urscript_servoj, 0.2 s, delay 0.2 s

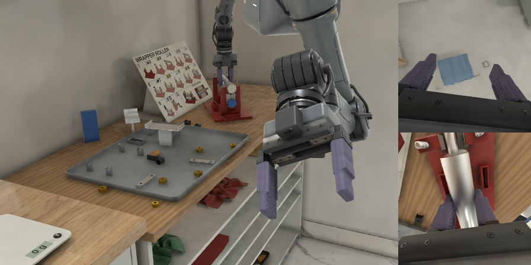R joints 27 105 -105 84 -14 19 -13, 51 -732 983, 0 1 -100, -100 -9 0, 35. L joints -20 0 66 134 0 -70 -10, 161 703 1208, 19 82 -54, -77 47 44, 94. Torso joints 625. Base. Camera 331 1212 1499, -8 -93 -35, -99 10 -4
servoj([0.4699, 1.8319, -1.8253, 1.4696, -0.2365, 0.3390, -0.2341]) # right
rq_move(160) # right
servoj([-0.3463, -0.0026, 1.1554, 2.3396, -0.0031, -1.2237, -0.1705]) # left
rq_move(0) # left
set_torso([0.625])
set_base([0.000, 0.000, 0.0000])

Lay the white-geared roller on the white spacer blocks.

servoj([0.4670, 1.7719, -1.8610, 1.4213, -0.1929, 0.3331, -0.2089]) # right
rq_move(255) # right
servoj([-0.3483, -0.0036, 1.1536, 2.3401, -0.0010, -1.2227, -0.1702]) # left
set_base([0.000, 0.000, -0.0002])
